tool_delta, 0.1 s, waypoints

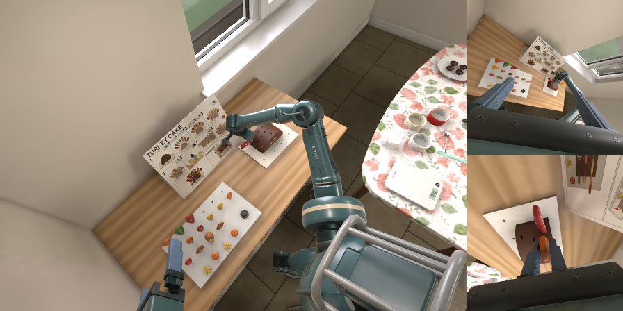R -9 992 640, 27 92 29, -73 0 69, 17. L -165 462 26, -20 63 75, 53 -57 63, 110. Base. Camera 1114, -7 88 48, 100 8 0

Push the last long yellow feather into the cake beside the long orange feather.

R499499478501501499500 L500501499 B500500500
